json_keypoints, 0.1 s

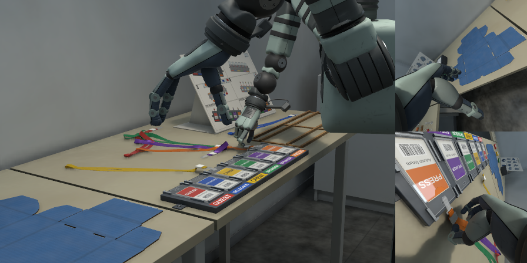R 338 -324 14, 18 -15 -97, 35 93 -8, 17, tips 14 19 91, 14 59 91, 6 37 57, -8 34 51. L 327 457 271, 0 0 -100, -100 0 0, 81, tips 13 10 103, 18 -89 104, 3 -90 105, -11 -90 102. Base. Camera 173 1155 427, 20 -95 -24, -98 -20 -2
{"right": {"points": [316.4, -306.2, 130.7, 331.5, -341.3, 15.5, 344.2, -306.9, 12.5], "thumb": [13.7, 18.7, 90.8], "index": [14.0, 58.9, 91.3], "middle": [5.6, 37.1, 56.8], "ring": [-8.1, 33.9, 51.1]}, "left": {"points": [327.5, 456.6, 390.8, 277.0, 456.5, 270.9, 377.6, 456.5, 270.8], "thumb": [12.6, 10.3, 103.3], "index": [17.7, -89.0, 104.3], "middle": [3.3, -89.5, 105.3], "ring": [-10.6, -90.1, 102.1]}, "base": [0.0, 0.0, 0.000]}

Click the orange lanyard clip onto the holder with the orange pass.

{"right": {"points": [316.0, -306.9, 132.0, 331.2, -341.8, 16.8, 343.7, -307.9, 13.9], "thumb": [13.4, 19.4, 90.8], "index": [13.8, 59.5, 91.2], "middle": [5.6, 37.1, 61.8], "ring": [-8.1, 33.9, 55.1]}, "left": {"points": [327.7, 456.5, 390.9, 277.0, 456.4, 271.0, 377.6, 456.4, 270.7]}, "base": [-0.1, -0.1, 0.000]}
